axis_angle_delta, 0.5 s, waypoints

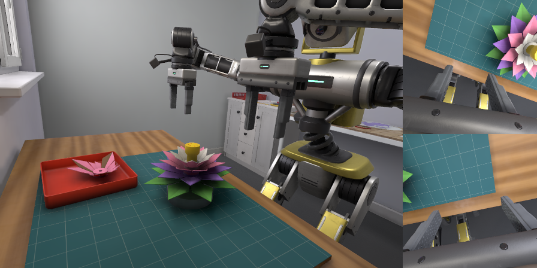R 371 -282 943, 0 0 -100, -12 -99 0, 97. L 423 83 967, 0 0 -100, 5 -100 0, 54. Base. Camera 768 326 1057, -61 -75 -26, -79 61 7

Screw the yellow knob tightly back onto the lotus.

done
